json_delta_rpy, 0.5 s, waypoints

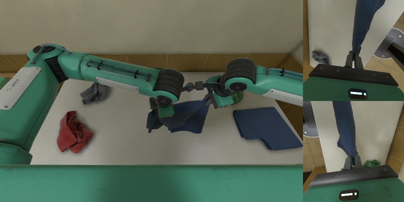R 457 -238 1115, 24 6 -97, 95 20 25, 8. L 416 -35 1115, 25 6 -97, -94 -20 -26, 7. Base. Head 0 54. Camera 129 -2 1581, 58 0 -82, 0 -100 0

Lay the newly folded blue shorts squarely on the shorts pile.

{"right": {"position": {"x": 12.6, "y": -163.8, "z": 2.4}, "rotation": {"roll": 0.2, "pitch": -2.9, "yaw": 10.9}, "grip": 0.05}, "left": {"position": {"x": -26.3, "y": -174.2, "z": 0.2}, "rotation": {"roll": 0.3, "pitch": -2.9, "yaw": 11.1}, "grip": 0.05}, "base": {"forward": 0.1, "left": 0.1, "turn_left": 0.0}, "head": {"pan": -0.1, "tilt": 0.0}}
